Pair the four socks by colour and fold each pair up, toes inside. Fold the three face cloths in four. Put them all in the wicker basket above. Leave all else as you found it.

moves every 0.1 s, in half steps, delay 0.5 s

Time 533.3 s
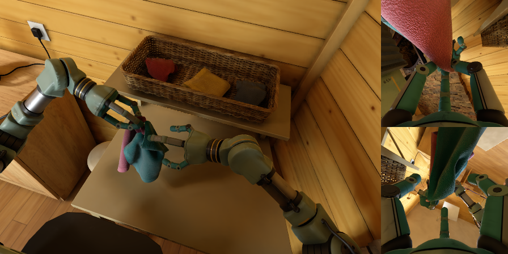C552 R492633341417542538459500409099t500442647i550529647m450529647e586627269 L472623351585541466535505594002t500513646i503497646m491497650e375641341

hold
hold
hold
R498502498t500504500i498499500m502499500 L497496497
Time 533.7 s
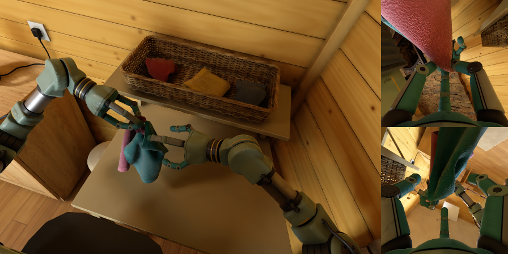C552 R492633341417542538459500409099t500442647i550529647m450529647e586627269 L472623351585541466535505594002t500513646i503497646m491497650e375641341

R498508498t500512500i491495500m510495500 L496494499
R497518497500502500500t500506500i494497500m506497500 L494488499
R497528495500502498500t500515498i480489497m520488497 L492484500
R497538495500504498500t500501500i496498500m504497500 L487480501
R497546495501504496500t500504500i495497500m505497500 L485476501
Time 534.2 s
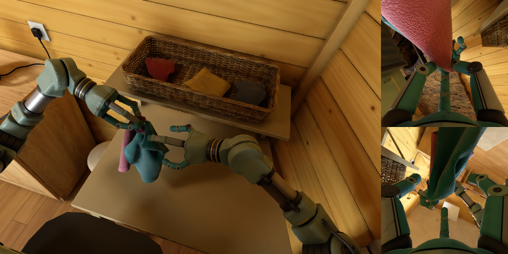C552 R492633341417542538459500409099t500442647i550528647m450529647e586627269 L472623351585541466535505594002t500513646i503497646m491497650e375641341

R497554495499504496500t500498500i505502501m496503501 L483472502
R495560495499504494500 L483470502
R495564495t500499500 L481468504
R495568495499504494500i501501500 L481468502
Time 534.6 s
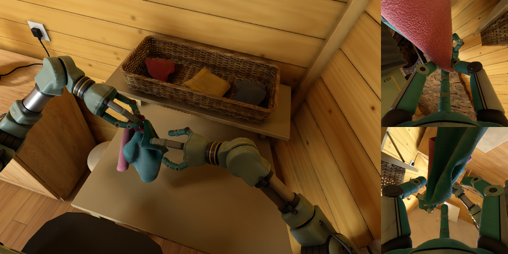C552 R492636341418542538458500409069t500456646i536521646m464521646e586628268 L471621351585541466535505594002t500513646i503497646m491497650e375640341

R497570495499504494500m499500500e493528492 L481466504
R497570495499506494500 L481466502
R495568495499506494500 L481466504
R495566495 L481468502
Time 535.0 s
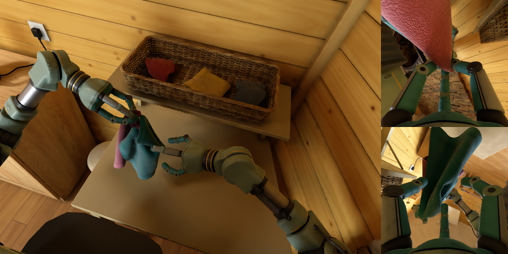C552 R492646341420544540456501410073t500455646i539522647m462522646e586632266 L469617352585541466535505594002t500513646i503497646m491497650e373637341

R495562495499504496500 L481470502
R497558495499504496500 L483472502
R497548495499504496500 L485474501
R497540495 L489478502
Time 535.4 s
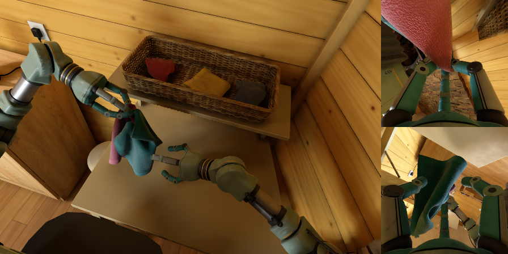C552 R491658341422547542454502411075t500454646i539523646m461523646e585637265 L466612353585541466535505594002t500513646i503497646m491497650e371633342

R499530496 L492484500
R498520498500502498500 L494488499
R498510498
R498502498
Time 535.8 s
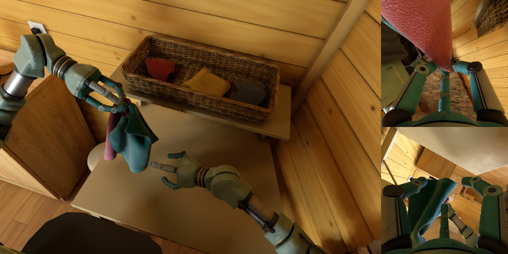C552 R491668340424549543452502413075t500454647i539523646m461522646e583642263 L463607354585541466535505594002t500513646i503497646m491497650e370630343

hold
hold
hold
hold
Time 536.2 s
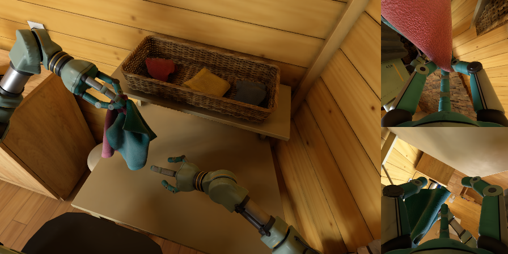C552 R491674340425550544451503413075t500454647i539523646m461522646e582645262 L461605354585541466535505594002t500513646i503497646m491497650e369628343

hold
hold
hold
hold
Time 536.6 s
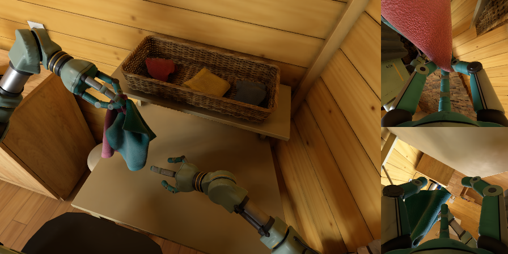C552 R491674340426550544450503413075t500454647i539523646m461522646e582646262 L461605354585541466535505594002t500513646i503497646m491497650e369627343

hold
hold
hold
hold
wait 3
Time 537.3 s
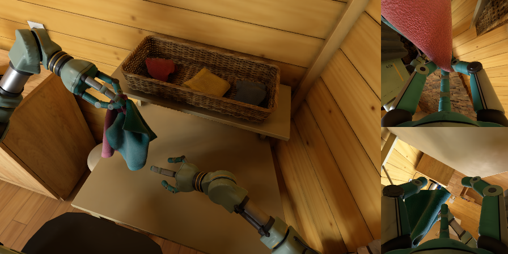C552 R491674340426550544450503413075t500454647i539523646m461522646e582646262 L461605354585541466535505594002t500513646i503497646m491497650e369627343

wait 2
R498494498 L500498498500498500500
R499488496500504500500 L500500500500496500500
R499480494500508500500 L502502500500490500500
R502472492500512500500 L504504501500486500500
R502464492500514500500 L506506501500480500500
R502458492500516500500 L507510504500476500500
R502456492498518500500 L507514506500470502500
R500456492498518502500 L509514506500468502500
R499456494498516502500 L511516506498464502500
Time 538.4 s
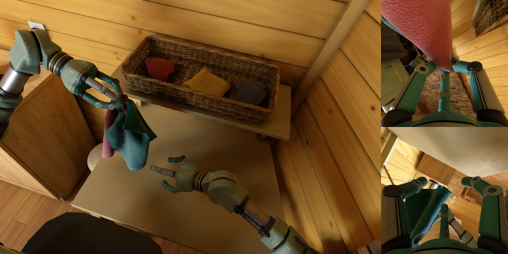C552 R491673340426550545449503414075t500454647i539523646m461522646e582645262 L462606354585541468533505594002t500513646i503497646m491497650e369628343

R499458494500514502500 L512518509498462500500
R498462498500512500500 L512518509498460500500
R498462500502512502500 L512518509500458500500
R495462503502510502500 L515520507500458502500
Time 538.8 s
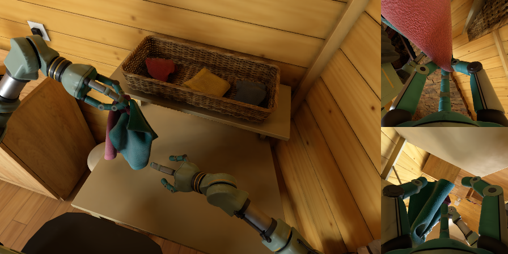C552 R491667339431550551442502419075t500454647i539523646m461522646e583644261 L463608356589541479521505598002t500513646i503497646m491497650e366630341

R495462505502510502500 L514520509500458502500
R492462509502508502500 L515520507498458502500
R492462510502508502500 L514518509498460500500
R491462512502508502500 L513516507500462500500
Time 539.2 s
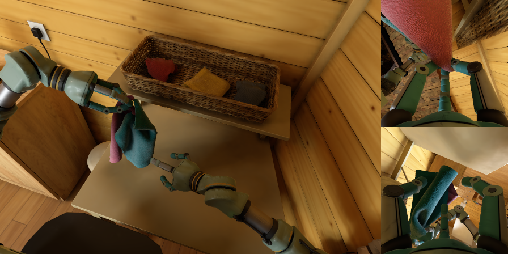C552 R491660338435551557435501424075t500454647i539523646m461522646e584643262 L465611358591542498500506600002t500513646i503498646m491497650e363632339

R491462512502508502500 L513514507500464500500
R489464512502508502500 L511512506500466502500
R489466512 L511512506498468502500
R492472510500506500500 L509510504500474502500
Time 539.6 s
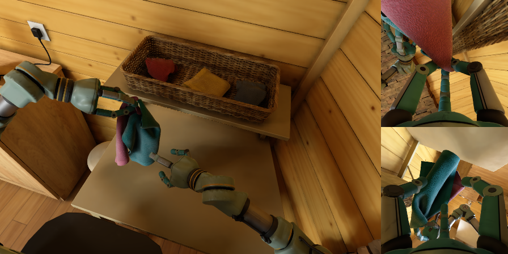C552 R491655339438549560431501428075t500454647i539523646m461522646e583642264 L467614360589543516479507597002t500513647i503498646m491497650e362633338

R492476510500504500500 L507510504500478500500
R494482507 L506504501500484500500
R495486505 L504502501500488500500
R498490502502502500500 Lt500466475
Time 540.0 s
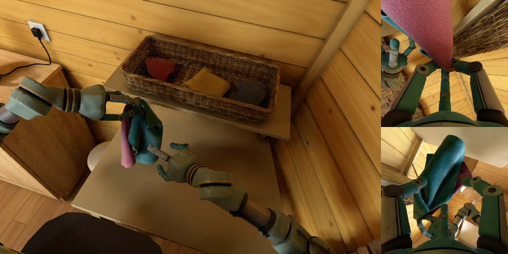C552 R489649342440548564427500431075t500454647i539523646m461522646e582640269 L469618363582543537456507590002t500513647i503498646m491497650e365634339

hold
hold
hold
hold
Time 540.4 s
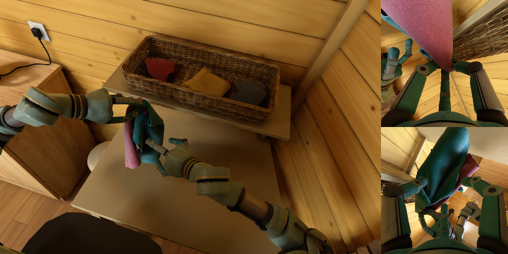C552 R488645344442548565425500433075t500454647i539523646m461522646e580638272 L471620364576544547444507583002t500514647i503498646m491497650e368633341

hold
hold
hold
hold
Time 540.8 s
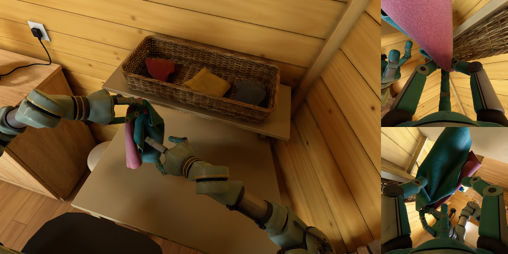C552 R488644345442547566425500434075t500454647i539523646m461522646e580638273 L471620364575544550442507581002t500513647i503498646m491497650e369633341

hold
hold
hold
hold
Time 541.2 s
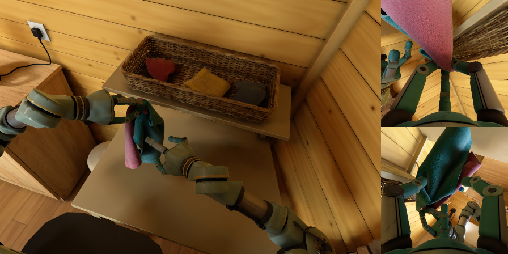C552 R488644345442547566425500434075t500454647i539523646m461522646e580638273 L471620364575544549442507581002t500513647i503498646m491497650e369633341

hold
hold
hold
hold
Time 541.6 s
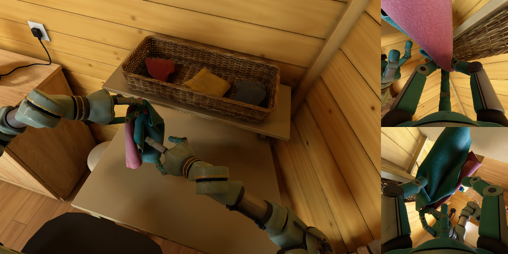C552 R488644345442547566425500434075t500454647i539523646m461522646e580638273 L471620364575544549442507581002t500513647i503498646m491497650e369633341

hold
hold
hold
hold
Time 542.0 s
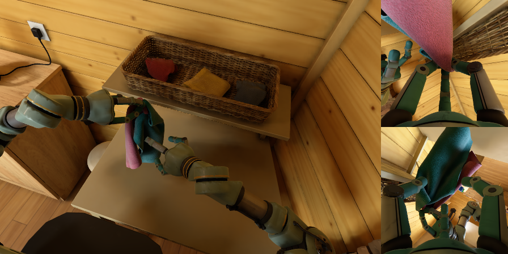C552 R488644345442547566425500434075t500454647i539523646m461522646e580638273 L471620364575544549442507581002t500513647i503498646m491497650e369633341

hold
R497496497t500505500i496498500m504498500
R492496498
R484492499t500505500i496498500m504498500
R480492500t500504499i495497499m505497499
R474492498t500514497i483490495m517490495
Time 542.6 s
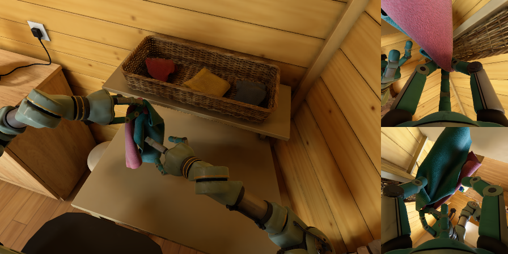C552 R488644345442547566425500434075t500454647i539523646m461522646e580638273 L471620364575544549442507581002t500513647i503498646m491497650e369633341

R473494500t500505499i494497499m506497499
R471496502500496500500t500497501i504502501m496502501
R470498508500490502500
R468502514502482502500
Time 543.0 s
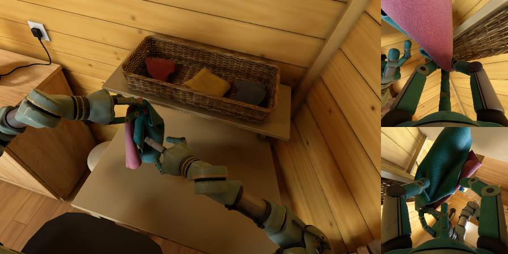C552 R487643345442547566425500434066t500459647i535521647m465521646e579638274 L471620364575544549442507581002t500513647i503498646m491497650e369633341

R466504517502476502500i502501501m498501501
R468506518503474503500
R470504518503472503500
R474504515503476503500
